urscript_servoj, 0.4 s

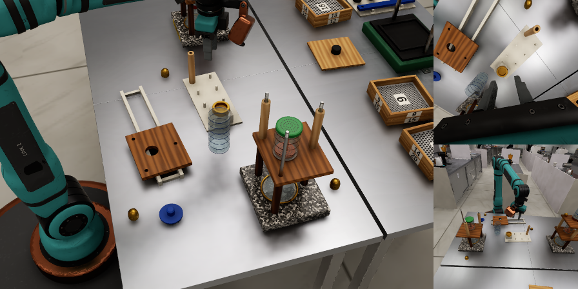R joints 1 -10 111 0 79 50, 555 -7 229, 0 -1 -100, 77 64 0, 38. Base. Camera -37 -847 1008, 39 54 -75, 81 -59 0
servoj([0.0105, -0.1669, 1.9288, -0.0065, 1.3783, 0.8688])
rq_move(168)
set_base([0.000, 0.000, 0.0000])

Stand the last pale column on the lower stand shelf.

servoj([-0.1900, -0.1066, 1.9597, 0.0011, 1.2854, 1.0681])
